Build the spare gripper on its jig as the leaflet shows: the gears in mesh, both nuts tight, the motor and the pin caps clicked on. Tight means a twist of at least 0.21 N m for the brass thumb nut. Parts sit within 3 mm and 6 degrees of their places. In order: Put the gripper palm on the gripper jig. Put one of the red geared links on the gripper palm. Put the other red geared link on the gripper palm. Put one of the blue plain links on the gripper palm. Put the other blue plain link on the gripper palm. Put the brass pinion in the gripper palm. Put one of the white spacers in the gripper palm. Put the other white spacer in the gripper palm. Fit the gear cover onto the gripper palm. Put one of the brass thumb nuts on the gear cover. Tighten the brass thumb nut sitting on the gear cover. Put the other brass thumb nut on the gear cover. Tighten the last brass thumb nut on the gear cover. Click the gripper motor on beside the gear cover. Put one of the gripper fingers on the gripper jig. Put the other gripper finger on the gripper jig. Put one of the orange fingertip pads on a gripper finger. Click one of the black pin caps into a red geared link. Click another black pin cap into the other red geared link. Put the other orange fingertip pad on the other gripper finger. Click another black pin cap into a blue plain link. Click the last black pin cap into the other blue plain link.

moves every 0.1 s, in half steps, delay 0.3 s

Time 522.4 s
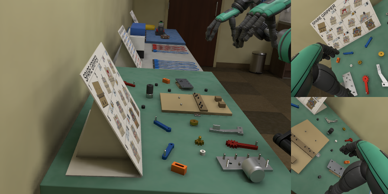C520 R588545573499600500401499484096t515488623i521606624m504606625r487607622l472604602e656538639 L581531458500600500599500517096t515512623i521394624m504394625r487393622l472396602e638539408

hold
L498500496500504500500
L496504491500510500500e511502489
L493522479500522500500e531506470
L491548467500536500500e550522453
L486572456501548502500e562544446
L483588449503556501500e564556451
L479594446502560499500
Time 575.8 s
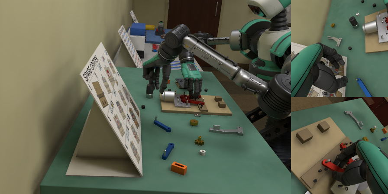C520 R556601543500600500531500405014t515531625i523559626m506561626r489543556l478542551e577560641 L516578487500600500549500413026t515474624i524432626m506433625r490460566l479461560e595561433

R502500499i501501500l501499503
Rt500501500i500498501r500500503l500500503
Rr500500502l500500502
Ri500498500r500500502
hold
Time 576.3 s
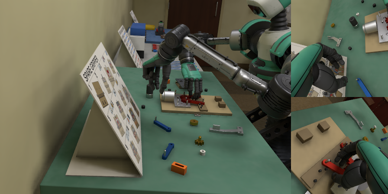C520 R556601543500600500531500405023t515528624i524567625m506565625r490541562l478540556e577560641 L516578487501600500549500413026t515474624i524432626m506433625r490460566l479461560e595561433

R498496501r500500502l501500501
R500492500
R500480500
R500468500500502500500l500499501
R494456507500514500500
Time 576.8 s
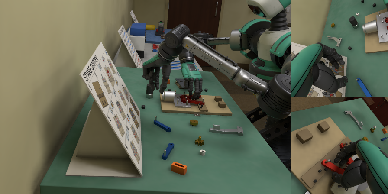C520 R556601543500600500531500405021t515529624i524565625m506565625r490541566l478540559e577560641 L515578487501600500549500413026t515474624i524432626m506433625r490460566l479461560e595561433

R484452520500532500500e514468529
R473450533500550500500
R466448542500560500500
R461448547498562501500
R461448547499562503500
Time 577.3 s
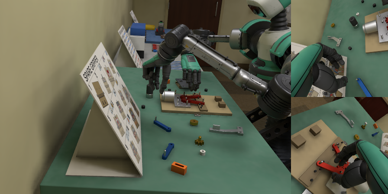C520 R554591546500600501515500401021t515529624i524565625m506565625r490541566l478539560e578556644 L515578487501600500549500413026t515474624i524432626m506433625r490460566l479461560e595561433

R464454543501556502500
R468462537502548499500
R476476530500536500500
R486494519500524500500e511486511
R493502509501512502500
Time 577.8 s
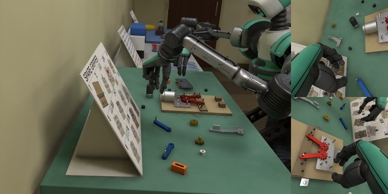C520 R544579557500600500463500407021t515529624i524565625m506565625r490541566l478539560e586548654 L516578487501600500549500413026t515474624i524432626m506433625r490460566l479461560e595561433

hold
R500500500
hold
hold
hold
B499499500
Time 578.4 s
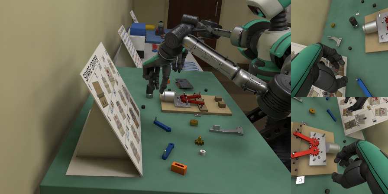C520 R541577561500600500449500414021t515529624i524565625m506565625r490541566l478539560e588546656 L516578487500600500549500413026t515474624i524432626m506433625r490460566l479461560e595562433

B492497500
B478493500
R507496501500500500500 B463488500
B453484501
B448482501
B448482501
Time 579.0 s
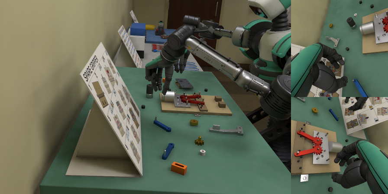C520 R546578562501600500449501414021t515529624i524565625m506565625r490541566l478539560e592546658 L520580488501600500549500413026t515474624i524432626m506433625r490460566l479461560e599562434

B454484501
B466489501
B481494500
hold
hold
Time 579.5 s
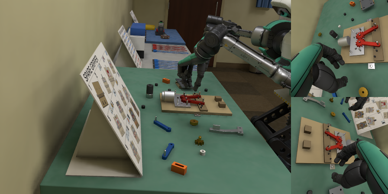C520 R573577571500600500450500414021t515529624i524565625m506565625r490541566l478539560e617546666 L548578497500600500549500413026t515474624i524432626m506433625r490460566l479461560e624562443

hold
hold
hold
hold
hold
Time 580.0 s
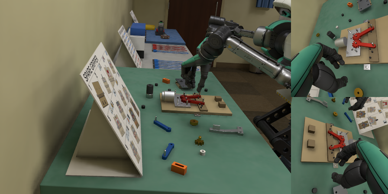C520 R575578571500600500450500414021t515529624i524565625m506565625r490541566l478539560e622546667 L549579497501600500549500413026t515474624i524432626m506433625r490460566l479461560e629562444

L497500499
L497494497500492500500
L491490493500482500500
L480500484500466500500
L471514477500452500500
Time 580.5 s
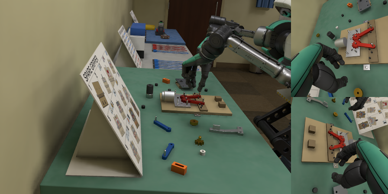C520 R576577572500600500450500414021t515529624i524565625m506565625r490541566l478539560e622546667 L550578497501600500549500413026t515474624i524432626m506433625r490460566l479461560e629562444

L464524472500440500500
L461526469500434500500
L461526469500432500500
L462526471498432501500
L460528471498432501500
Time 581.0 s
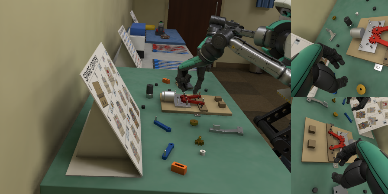C520 R576577572500600500450500414021t515529624i524565625m506565625r490541566l478539560e622546667 L543581492501600500579500439026t515474624i524432626m506433625r490460566l479461560e631561443

L459528469498432501500
L459528469498432501500
L461528469498432501500e469504524
L462528471497432499500e465504530
L462528472498434501500e461506536
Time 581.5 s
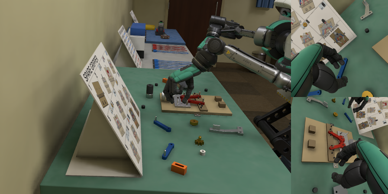C520 R576577572500600500450500414021t515529624i524565625m506565625r490541566l478539560e622546667 L532588484501600500600499496026t515474624i524432626m506433625r490460566l479461560e629563444

L469528478498442501500
L477526481500452500500
L486524488499466498500
L493524494497480499500
L497514499498492501500
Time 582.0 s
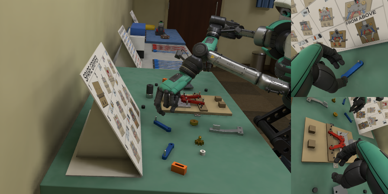C520 R576577572500600500450500414021t515529624i524565625m506565625r490541566l478539560e622546667 L523595477500600500586499550026t515474624i524432626m506433625r490460566l479461560e621565452

L500504500
hold
hold
hold
hold
L503500501
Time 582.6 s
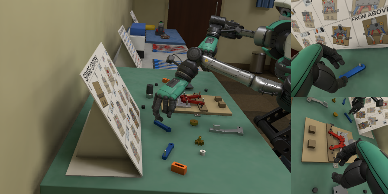C520 R576577572500600500450500414021t515529624i524565625m506565625r490541566l478539560e622546667 L522599475500600500579500561026t515474624i524432626m506433625r490460566l479461560e618566456

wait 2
L500498500
hold
L500502500
L501520502500498500500
L499536503
L499542503
L500534500
L502520499
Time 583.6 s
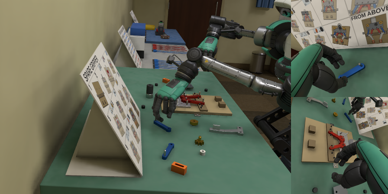C520 R576577572500600500450500414021t515529624i524565625m506565625r490541566l478539560e622546667 L522601476501600500579500561026t515474624i524432626m506433625r490460566l479461560e618567456

hold
hold
Lt500496500i500506499m500505500
L500500500i500506499
Li500506500m500505500
